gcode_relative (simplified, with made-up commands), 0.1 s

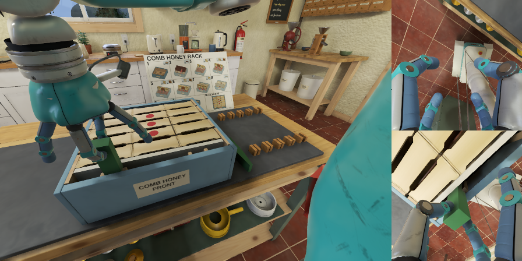R 389 -89 190, 10 -6 -99, -88 45 -11, 15, tips 0 -14 122, 76 0 122, 0 15 122, -76 0 121. L 360 218 212, -1 -1 -100, 77 -63 -1, 68, tips 0 41 123, 41 0 123, 0 -41 123, -41 0 123. Base. Head -46 34. Camera 138 -63 358, 58 -59 -56, -72 -70 0

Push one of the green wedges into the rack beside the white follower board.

T1 G91 G1 X1.3 Y-0.5 Z-10.7 A-0.1 B0.9 C0.0 S0.9
T2 G91 G1 X0.0 Y0.0 Z0.0 A0.0 B0.0 C0.0 S68.1
